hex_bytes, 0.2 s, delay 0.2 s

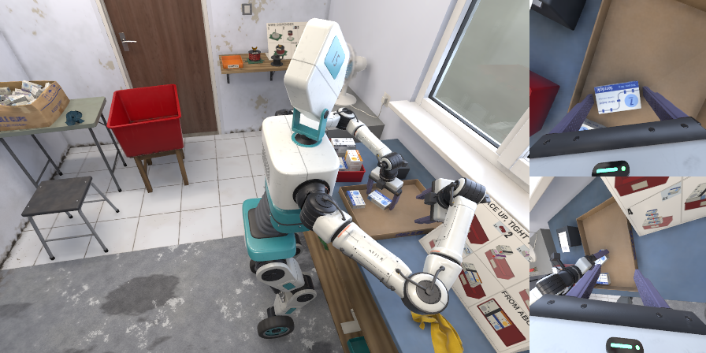R 564 730 622, 8 86 50, -21 50 -84, 78. L 556 934 856, 15 98 11, 60 0 -80, 116. Base. Camera 955, 1 68 73, 100 -1 0

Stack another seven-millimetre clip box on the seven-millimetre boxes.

80080080080080080063C80080080080080080059D800800800
